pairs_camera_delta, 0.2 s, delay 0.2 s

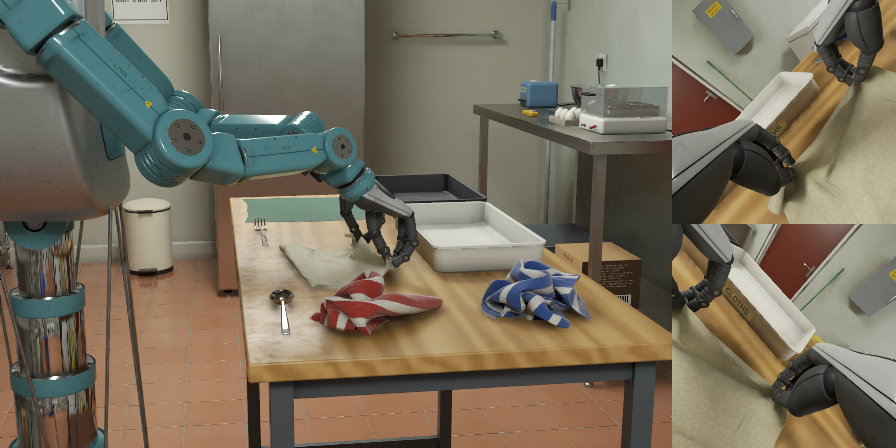R 92 60 1633, 3 98 21, 96 -9 26, 0, tips 16 46 122, 23 57 125, 4 54 124. L 49 23 1808, 3 98 21, -100 3 0, 0, tips 16 -44 122, 23 -56 125, 4 -54 124. Base. Camera 437, -1 -98 -21

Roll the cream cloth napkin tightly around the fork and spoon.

R: position x=-21 y=-26 z=-12 rotation rx=+0.3 ry=-1.1 rz=-0.5 grip=+1 thumb thumb_x=+2 thumb_y=+19 thumb_z=-9 index index_x=-2 index_y=-16 index_z=-7 middle middle_x=+1 middle_y=-6 middle_z=-3 | L: position x=-23 y=-25 z=-12 rotation rx=+0.0 ry=-1.1 rz=-0.8 thumb thumb_x=+2 thumb_y=-20 thumb_z=-10 index index_x=-2 index_y=+15 index_z=-6 middle middle_x=+1 middle_y=+7 middle_z=-3 | base forward=+0 left=+0 turn_left=+0.0
